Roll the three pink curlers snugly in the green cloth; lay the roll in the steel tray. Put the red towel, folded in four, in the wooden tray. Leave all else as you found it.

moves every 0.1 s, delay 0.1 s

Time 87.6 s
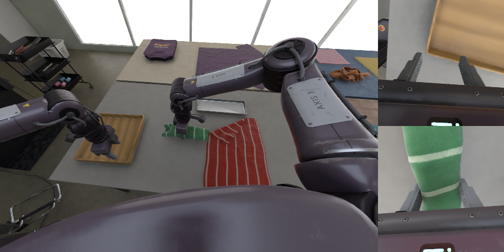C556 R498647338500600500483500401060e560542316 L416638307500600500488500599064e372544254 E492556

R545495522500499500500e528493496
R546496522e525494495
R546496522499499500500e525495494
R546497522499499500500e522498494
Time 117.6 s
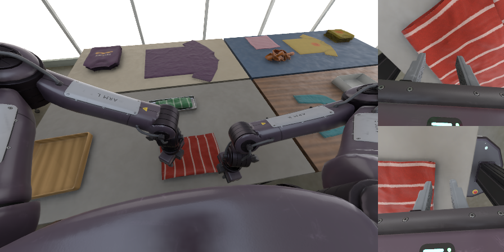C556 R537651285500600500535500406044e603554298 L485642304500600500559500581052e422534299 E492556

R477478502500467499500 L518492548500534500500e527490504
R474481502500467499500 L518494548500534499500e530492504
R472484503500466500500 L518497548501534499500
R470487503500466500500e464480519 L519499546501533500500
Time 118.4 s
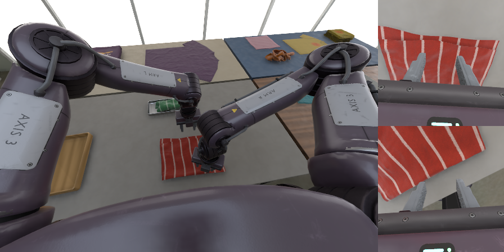C556 R513640289501600500598499482052e574542313 L499640337500600500599500512052e445531300 E492556

R474498502500474500500
R482499501500481501500
R491500500500490501500
hold
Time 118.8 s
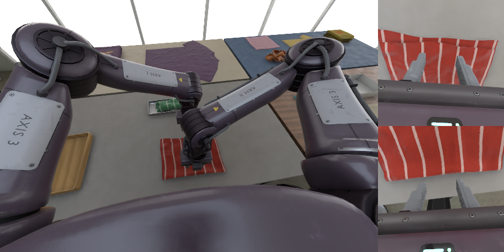C556 R505640290500600500599500512052e567541315 L499640338500600500599500512052e446531300 E492556

hold
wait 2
R499499499
L499500499
hold
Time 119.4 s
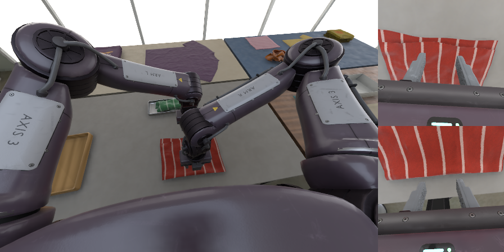C556 R505640290500600500599500511052e567541315 L499640338500600500599500512052e446531300 E492556

hold
hold
R500516498501499500497 L498516498500499500497
R500533497501497500497 L497533497500498500500e501529506
R500543497500497500500 L497543496500497500500e500538506
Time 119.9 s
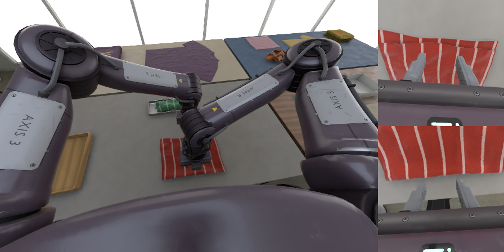C556 R505645290500600500599500513051e565546316 L499645338500600500599500513052e446537302 E492556

R500544498500497500500e492526501 L496544498500497500500e499542505
R501536498e493520500 L497536497e500536503
R501525497 L498525497e502523501
R500517497 L499516497e503515500
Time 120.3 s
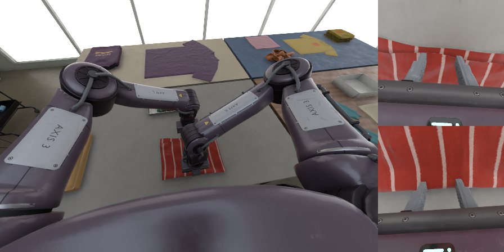C556 R505661289500600500599500516049e562555316 L498661336500600499599500516049e446550302 E492556

R500511498 L500510498e502513500
R500506499 L499506500e500510499
R500503499500500500490 L499504499500500499490e500508501
R500503500500500500490 L499504499500500500490e500506499
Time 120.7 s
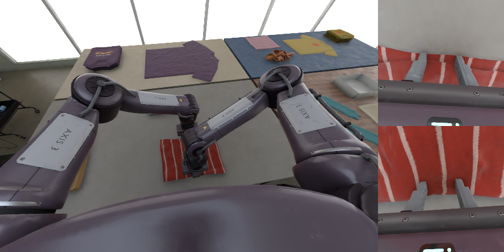C556 R505665289500600501599500516049e561557317 L498665337500600500599500516049e446554303 E492556

R501503500500500500490 L500504499500500500490
L501504499
R502502500 L502504499500500500490
R503502500500500500490 L502504499500500500490
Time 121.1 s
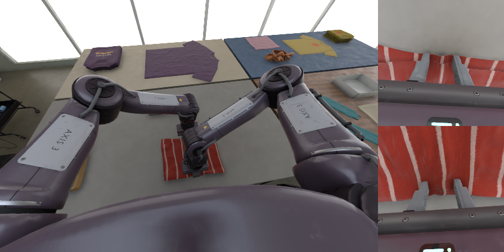C556 R506665289500600501599500516039e562557317 L498665337500600500599500516032e447555303 E492556

R503503500500500500490 L502504499500500500490
R503503499500500500490 L502504499501500500490
R503502499500500499490 L501504499501500500490
R502503499500500499490 L501504499500500499490
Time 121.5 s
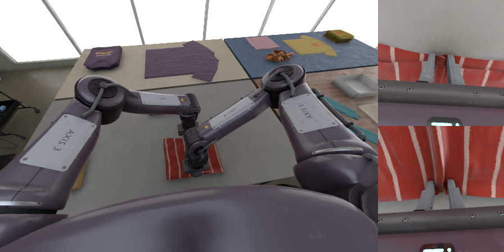C556 R506665290500600501599500516020e563557317 L499665337499600500599501516013e447555303 E492556

R501503499500500500490 L500504499500500499494
R502503499500500500494 L500504499500500500495
R502503499500500499495
hold
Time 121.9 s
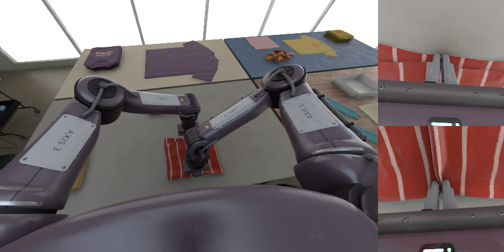C556 R507665290500600501599500516005e563557317 L499665337500600500599500516004e448555303 E492556

hold
R501499501 L500501497
R501495502500500500490 L501496495
R500485502 L501486496
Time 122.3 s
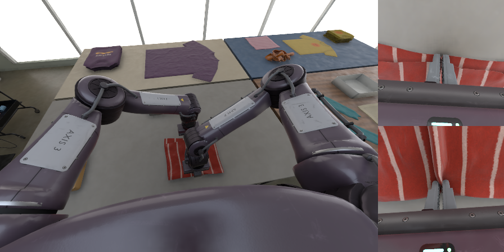C556 R507665290500600500599500516005e563556316 L499665337500600500599500516004e447554303 E492556

R499474500 L500474497
R499462498 L499461498
R500452498 L498452498500499500500
R501448499500499499500e511465497 L498448499
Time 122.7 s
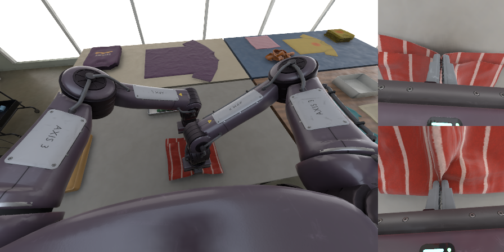C556 R507652290500600501599500516003e567547316 L499652336500600500599500516004e442544303 E492556

R501449499e511465495 L498448499500499500500
R501449502499499500500e513459490 L500448502500499500500
R503450507499498500500e515457485 L501450507
R506457519e522467484 L504457519500499500500
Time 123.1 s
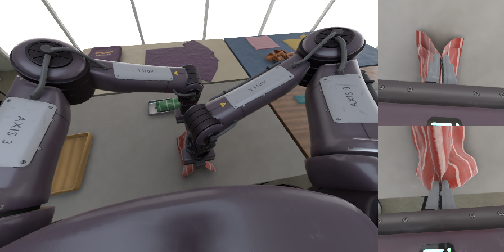C556 R508629291500600500598500518003e573529311 L499629337500600500598500518004e440532301 E492556

R509467530500499500500e524478484 L507467529500498500500
R510481532500499500500e518484487 L508481531
R508493526e508488491 L507493526500499500500
R503498514e502493496 L502499513
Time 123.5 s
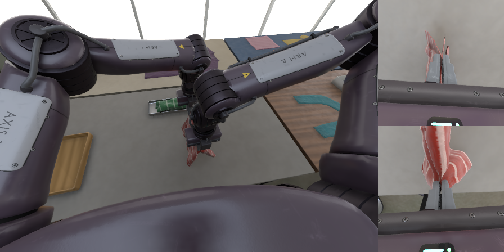C556 R511617303500600500598500520003e580521306 L502617349500600500598500520004e450529299 E492556

L499500502
hold
R499500497
hold
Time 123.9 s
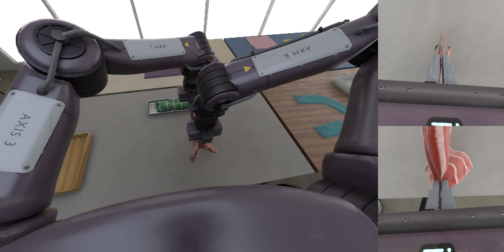C556 R512617305500600500598500520003e581520305 L503617351500600500598500520004e451530299 E492556

R500500500500499500500
L500500499
hold
L499499498
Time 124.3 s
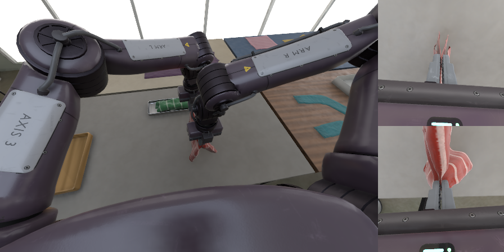C556 R512617306500600500598500520003e580520305 L503618351500600500598500520004e451530299 E492556

hold
hold
hold
hold
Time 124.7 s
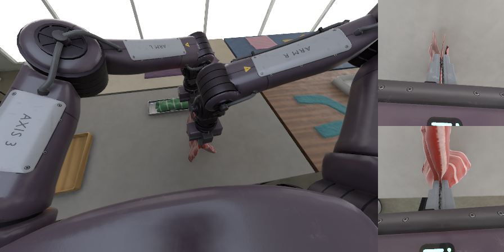C556 R512617306500600500598500521003e581520305 L503617351500600500598500520004e451530299 E492556

hold
hold
hold
hold
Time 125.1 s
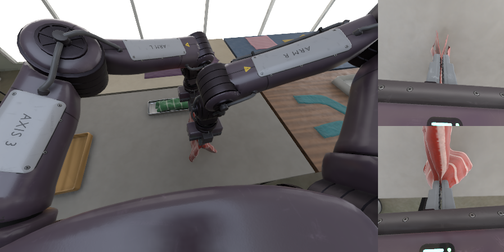C556 R512617306500600500598500520003e580520305 L503617351500600500598500520004e451530299 E492556

hold
hold
hold
B500503500
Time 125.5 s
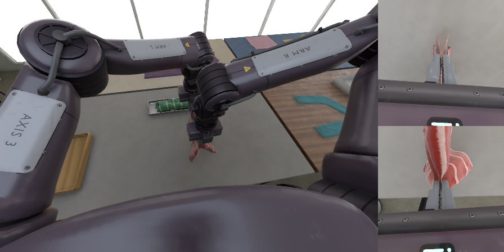C556 R512617306500600500598500520003e580520305 L503617351500600500598500520004e451530299 E492556

B500510500
B500518500
R496499498500500499500 B500525500
B500532500
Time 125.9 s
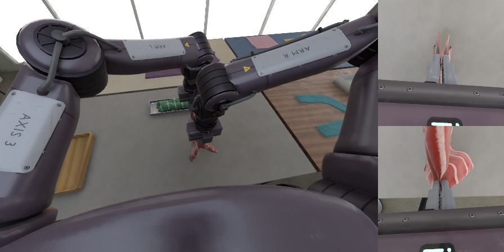C556 R511617305499600500598501520003e577520305 L502618351500600500598500520004e447529299 E492556

B499539501
B499545501
B500550500
B500555500
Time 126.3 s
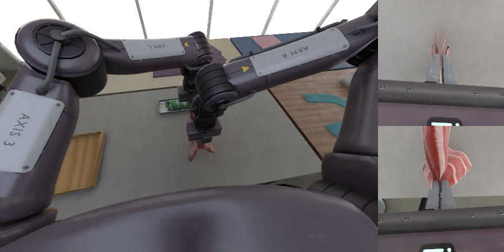C556 R512617305500600500598500520003e576520305 L502617351500600500598500520004e447530299 E492556

B499559501
B499562501
B500565501
B500568501
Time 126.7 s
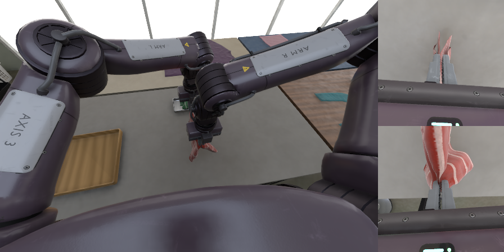C556 R512617305500600500598500520003e576520305 L503617351500600500598500520004e447530299 E492556

B499569501
B499569501
B499569501
B499568500
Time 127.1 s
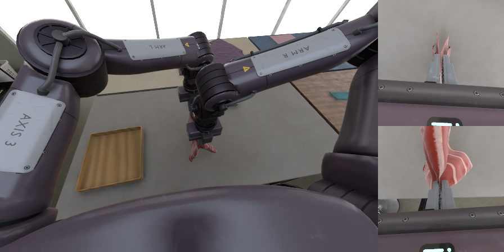C556 R512617305500600500598500520003e577520305 L503617351500600500598500520004e447530299 E492556

B499566500
B500562501
B500559501
B500555501
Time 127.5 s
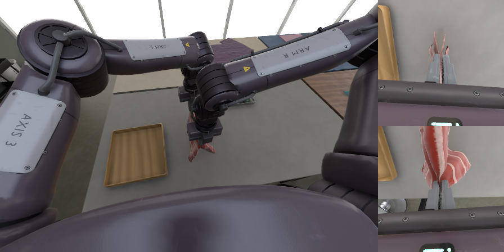C556 R512617306500600500598500520003e578520305 L503617351500600500598500520004e448530299 E492556

B499550500
B499544500
B500538500
B500531501
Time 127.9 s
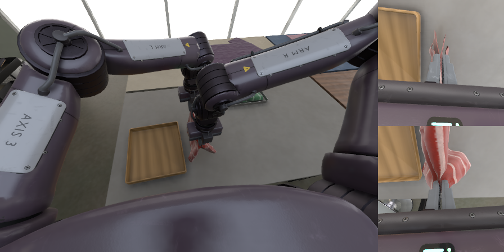C556 R512617305500600500598500520003e579520305 L503617351500600500598500520004e450530299 E492556

B500524501
B500517500
B500510500
hold
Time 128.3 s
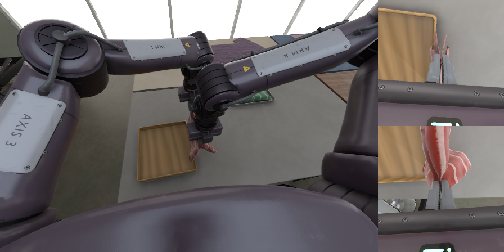C556 R512617306500600500598500520003e581520305 L503617351500600500598500520004e451530299 E492556

hold
hold
hold
hold
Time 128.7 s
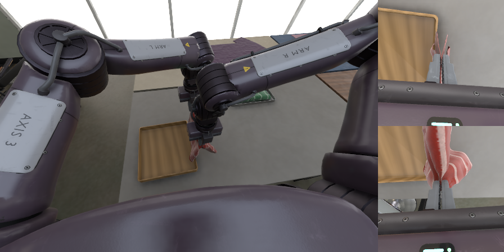C556 R512617305500600500598500520003e580520305 L503617351500600500598500520004e450530299 E492556

hold
hold
hold
hold
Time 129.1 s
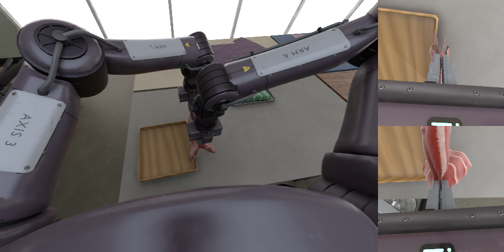C556 R512617306500600500598500520003e580520305 L503617351500600500598500520004e451530299 E492556

hold
hold
hold
R496509499 L497509499
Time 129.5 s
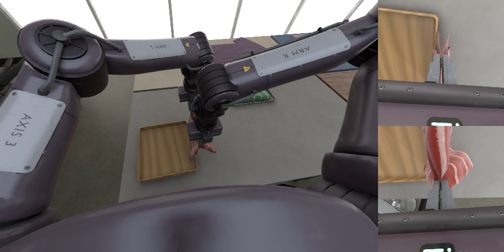C556 R512617305500600500598500520003e580520305 L503617351500600500598500520004e451530299 E492556

R492519499 L494519499
R485525498500501500500 L486525498500501500500
R478526497 L479526496
R474524494501501500500 L474524494
